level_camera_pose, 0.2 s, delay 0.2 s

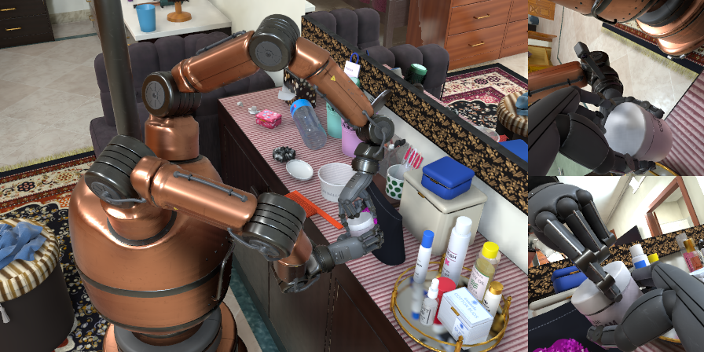R 235 857 1005, 59 9 80, 74 -45 -50, 47, tips 12 10 104, 18 69 105, 4 69 105, -10 72 102. L 219 824 1003, 37 89 -26, 87 -23 45, 34, tips 4 -9 104, 17 -74 106, 5 -36 55, -8 -34 49. Camera 979, -1 57 82, 100 1 0
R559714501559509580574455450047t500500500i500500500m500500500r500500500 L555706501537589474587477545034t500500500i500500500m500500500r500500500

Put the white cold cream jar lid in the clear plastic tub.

R559714501559508580574455450032t504539488i499480497m500484496r500494500 L555706501536590475539509592020t516467493i499538491m500499498r500499499
